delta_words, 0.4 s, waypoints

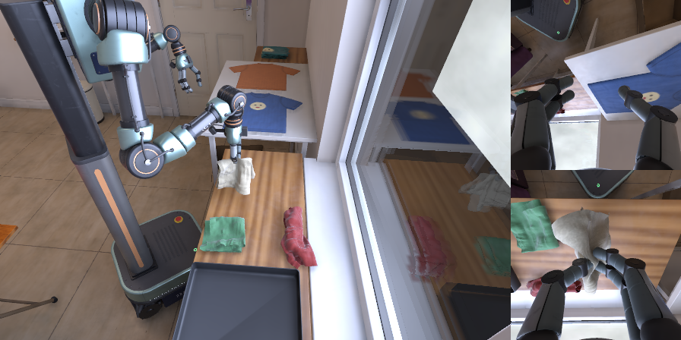R -66 657 811, 1 100 2, 3 -2 100, 0, tips 0 -9 145, 12 4 146, -12 4 147. L -280 604 1274, 32 92 -24, 47 7 88, 65, tips 0 42 145, 12 -40 146, -12 -40 146. Base. Camera 846, 1 66 75, 100 -1 0

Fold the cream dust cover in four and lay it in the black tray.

R right 7 down 3 near 3 tipaway 0t500523487i500483491m500480490 L right 7 near 3 tipaway 0 close 1t500500500i500500500m500500500 B537435388
